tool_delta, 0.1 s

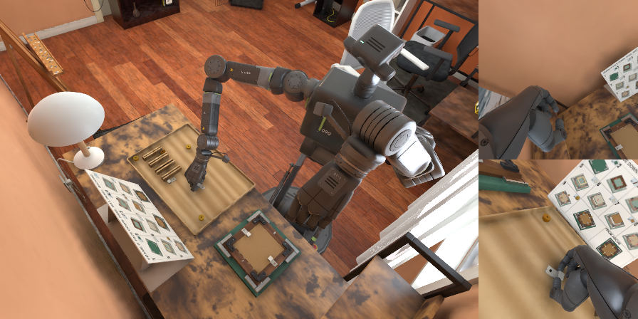R -88 1143 674, 0 100 0, -48 0 -88, 4, tips 18 33 106, 18 60 108, 7 44 67, -10 40 60, -21 39 54. L 174 524 259, 0 100 0, 75 0 66, 6, tips 17 -32 106, 18 -62 108, 6 -43 74, -10 -41 66, -22 -39 59. Base. Camera 1145, 7 81 59, 100 -8 0

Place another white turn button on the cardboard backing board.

R500500496500500500496t500504497i501493497m500500497r500500499l500500498 L500500500500500500499t500500501i500500500m500500500r500500500l500500500 B500500500
